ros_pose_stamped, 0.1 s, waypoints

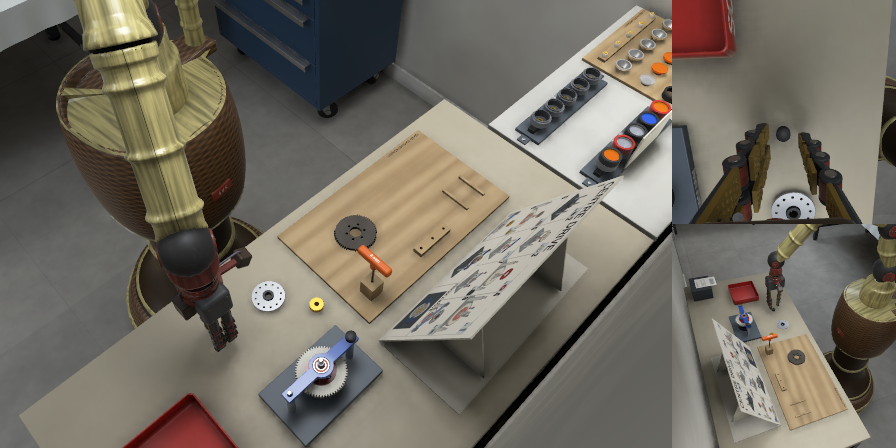R 479 -282 53, 0 0 -100, -99 15 0, 33. Base. Camera 908 -507 1039, -34 45 -83, 79 61 1
pose: {position: {x: 0.4789, y: -0.2822, z: 0.0533}, orientation: {x: 0.652, y: -0.758, z: 0.000, w: 0.001}}
gripper: {position: 0.0328}
base: {forward: 0.0000, left: 0.0000, turn_left: 0.000}

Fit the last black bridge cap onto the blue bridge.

pose: {position: {x: 0.4799, y: -0.2818, z: 0.0422}, orientation: {x: 0.652, y: -0.758, z: 0.000, w: 0.003}}
base: {forward: 0.0004, left: -0.0009, turn_left: 0.000}
